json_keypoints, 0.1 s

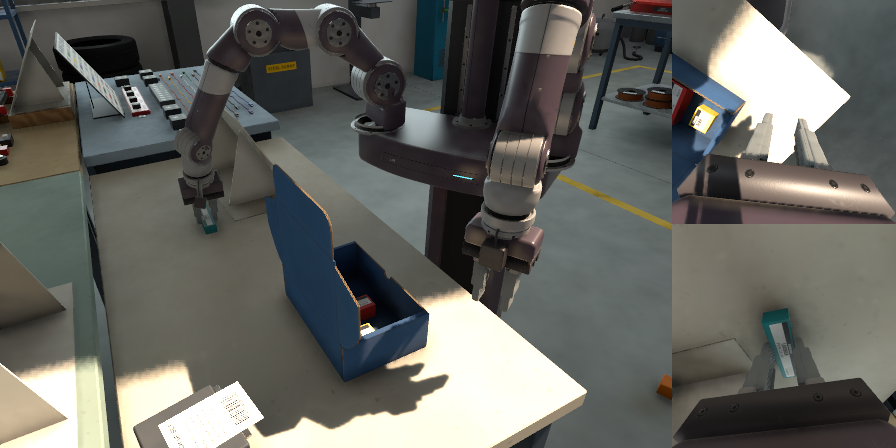R 373 -501 827, -16 -26 -95, 86 -51 -1, 29. L 420 235 939, -1 0 -100, 0 100 0, 32. Base. Camera 996 377 1404, -68 -52 -52, -59 81 -3
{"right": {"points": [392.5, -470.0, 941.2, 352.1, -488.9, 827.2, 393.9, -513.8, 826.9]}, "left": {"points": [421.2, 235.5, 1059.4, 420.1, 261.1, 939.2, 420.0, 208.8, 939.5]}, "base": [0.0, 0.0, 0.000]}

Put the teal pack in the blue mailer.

{"right": {"points": [392.5, -470.6, 943.1, 355.1, -491.3, 829.0, 390.7, -512.6, 828.8]}, "left": {"points": [421.1, 235.5, 1059.4, 420.1, 261.1, 939.3, 420.0, 208.7, 939.5]}, "base": [0.1, 0.0, 0.000]}
